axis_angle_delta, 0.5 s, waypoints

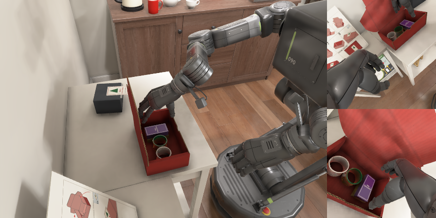R 602 -22 893, 7 -21 -98, 100 1 7, 92, tips 15 -7 125, 21 100 126, 4 101 126, -12 101 122, -28 100 105. L 411 240 916, -4 -17 -98, -97 26 0, 34, tips 15 -22 125, 21 -72 126, 4 -72 126, -12 -72 122, -27 -74 109. Base. Camera 736 518 1444, -20 -71 -68, -96 27 0

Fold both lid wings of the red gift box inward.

right position: -0.2 -4.8 1.6; rotation: 0.98 -0.06 -0.18 15.4; gripper: 8.2; thumb: 0.0 0.5 0.0; index: 0.0 -0.4 -0.1; middle: 0.0 -0.6 0.0; ring: 0.0 -0.8 0.0; little: 0.0 -0.5 0.3
left position: 6.1 -0.4 0.8; rotation: -0.84 0.01 0.54 12.2; gripper: 3.5; thumb: 0.0 0.0 0.0; index: 0.0 0.0 0.0; ring: 0.0 0.0 0.0; little: 0.0 0.0 0.0
base: 0.0 0.0 0.0
